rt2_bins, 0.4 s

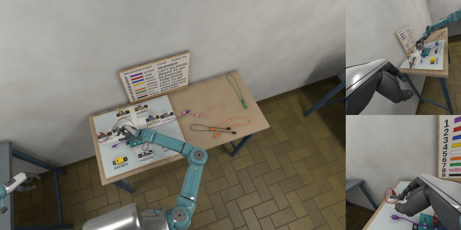R 616 -45 135, -5 81 -58, 100 6 0, 8, tips 15 30 124, 16 63 125, 6 44 74. L 470 389 242, -4 -31 -95, -75 63 -17, 15, tips 15 -26 124, 15 -68 125, 7 -44 75. Base. Camera 92 -227 1356, 41 -12 -90, -32 -95 -2

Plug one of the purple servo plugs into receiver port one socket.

0 134 132 73 130 127 149 227 128 128 128 128 128 128 128 128 128 128 128 128 128 128 128 214 128 128 128 128 128 128 128 128 128 128 128 128
